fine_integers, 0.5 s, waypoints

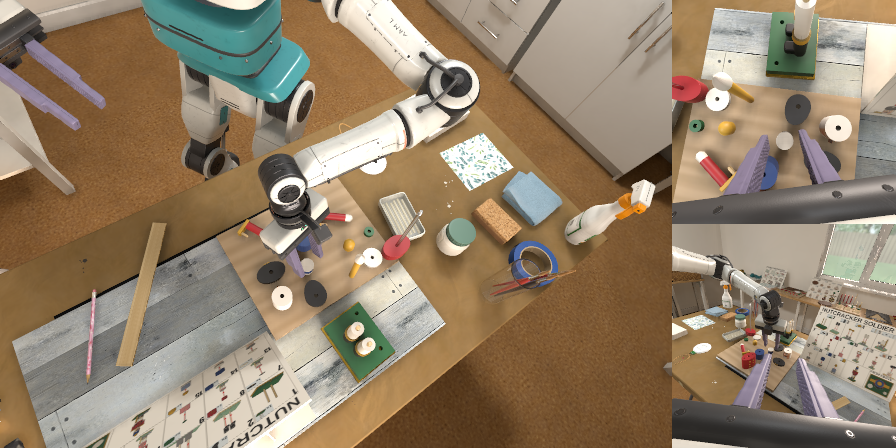R 427 44 336, 6 91 -40, 100 -6 -1, 40. L 398 428 76, 6 25 -97, 97 -25 0, 48. Base. Camera 635 518 801, -43 -9 -90, -43 90 11
42700,4405,33648,-15644,-14637,-10163,4021,39788,42833,7593,-23440,-18110,-3098,4753,0,0,0

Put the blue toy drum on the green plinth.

42675,4385,33648,-15641,-14635,-10165,4021,39792,42839,4666,-23524,-18161,-3084,4753,-11,-2,2
